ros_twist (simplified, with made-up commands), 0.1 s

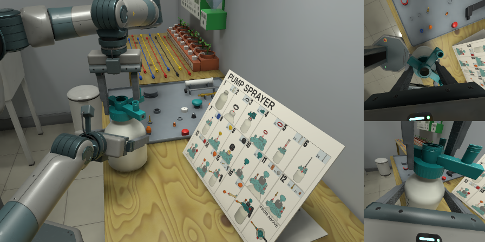R 455 188 93, 0 91 -42, 100 0 0, 117. L 455 184 185, 1 0 -100, 95 32 1, 72. Base. Camera 836 -485 593, -25 82 -51, 96 29 0

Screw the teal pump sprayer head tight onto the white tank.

right_twist: {linear: {x: 0.000, y: 0.000, z: 0.000}, angular: {x: 0.00, y: 0.00, z: 0.00}}
right_gripper: {position: 0.107}
left_twist: {linear: {x: 0.000, y: 0.000, z: 0.000}, angular: {x: 0.00, y: 0.00, z: 0.00}}
left_gripper: {position: 0.090}
cmd_vel: {linear: {x: 0.000, y: 0.000}, angular: {z: 0.00}}
